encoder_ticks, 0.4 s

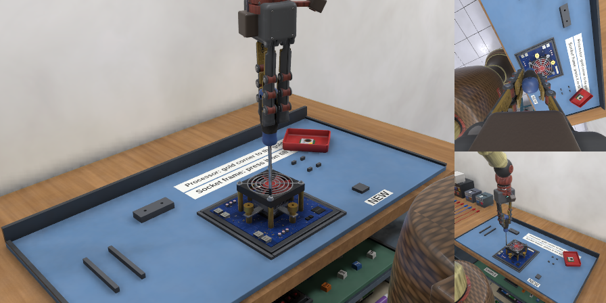R joints -22 -8 30 112 0 45 -61, 423 162 259, 0 0 -100, 99 -13 0, 31. Torso joints 256. Camera -304 622 596, 80 -41 -43, -48 -88 -4
1795,1962,2395,3319,2051,2558,1357,31,256

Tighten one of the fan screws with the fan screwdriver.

1794,1962,2397,3320,2048,2554,867,22,256
